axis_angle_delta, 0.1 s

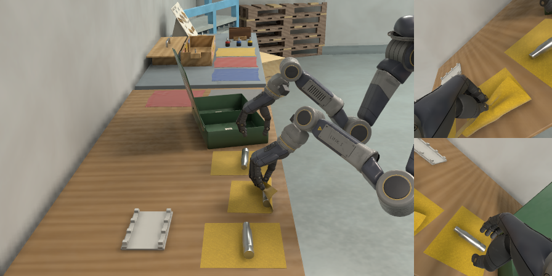R 575 -116 952, -1 0 -100, 100 0 -1, 50, tips 15 14 124, 21 79 126, 4 79 125, -12 80 122, -28 81 109. L 559 114 887, 5 0 -100, -100 4 -5, 0, tips 13 -43 125, 22 -51 126, 3 -51 125, -13 -47 122, -27 -49 109. Base. Camera 621 1350 1542, 7 -92 -38, -100 -6 -4

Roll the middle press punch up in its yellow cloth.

right position: 0.0 0.0 0.0; gripper: 5.0; thumb: 0.0 0.0 0.0; index: 0.0 0.0 0.0; middle: 0.0 0.0 0.0; ring: 0.0 0.0 0.0; little: 0.1 0.0 0.0
left position: 0.0 0.0 0.0; rotation: 0.39 -0.91 0.12 0.1; thumb: 0.7 -3.6 -1.9; index: -0.3 2.1 -1.0; middle: 0.1 0.9 -0.5; ring: 0.0 -0.1 0.0; little: 0.0 0.0 0.0
base: 0.0 0.0 0.0
